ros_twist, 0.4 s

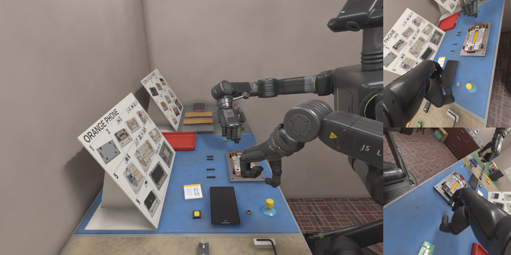R 479 -54 35, 0 2 -100, -43 90 1, 17, tips 17 24 107, 17 69 108, 6 44 74, -10 40 66, -21 39 60. L 379 333 107, 0 0 -100, -83 55 0, 14, tips 17 -26 106, 17 -67 107, 6 -44 74, -10 -40 66, -22 -39 60. Base. Camera 399 875 470, 25 -90 -37, -97 -25 -5

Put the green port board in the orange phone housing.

right_twist: {linear: {x: 0.066, y: -0.164, z: -0.030}, angular: {x: -0.02, y: 0.00, z: -0.08}}
right_gripper: {position: 0.018}
right_thumb: {thumb_x: 0.000, thumb_y: 0.000, thumb_z: 0.000}
right_index: {index_x: 0.000, index_y: 0.000, index_z: 0.000}
right_middle: {middle_x: 0.000, middle_y: 0.000, middle_z: 0.000}
right_ring: {ring_x: 0.000, ring_y: 0.000, ring_z: 0.000}
right_little: {little_x: 0.000, little_y: 0.000, little_z: 0.000}
left_twist: {linear: {x: 0.000, y: 0.000, z: 0.000}, angular: {x: 0.00, y: 0.00, z: 0.00}}
left_gripper: {position: 0.015}
left_thumb: {thumb_x: 0.000, thumb_y: 0.000, thumb_z: 0.000}
left_index: {index_x: 0.000, index_y: 0.000, index_z: 0.000}
left_middle: {middle_x: 0.000, middle_y: 0.000, middle_z: 0.000}
left_ring: {ring_x: 0.000, ring_y: 0.000, ring_z: 0.000}
left_little: {little_x: 0.000, little_y: 0.000, little_z: 0.000}
cmd_vel: {linear: {x: 0.000, y: 0.000}, angular: {z: 0.000}}
